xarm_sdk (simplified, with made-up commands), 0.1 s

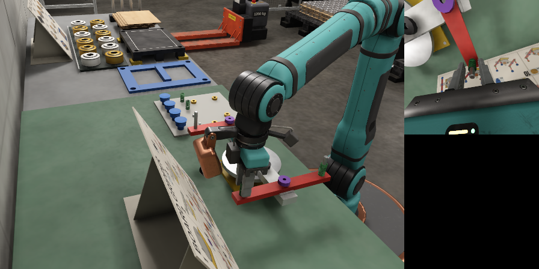R 609 206 114, 0 0 -100, 16 99 0, 29. Base. Camera 942 716 632, -34 -77 -54, -92 38 4
arm.set_servo_cartesian([609.4, 206.4, 113.7, -179.9, 0.2, 170.9])
arm.set_gripper_position(222)
base.move(0.0, 0.0, 0.0)

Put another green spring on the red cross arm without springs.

arm.set_servo_cartesian([609.1, 205.7, 137.8, -179.9, 0.2, 170.8])
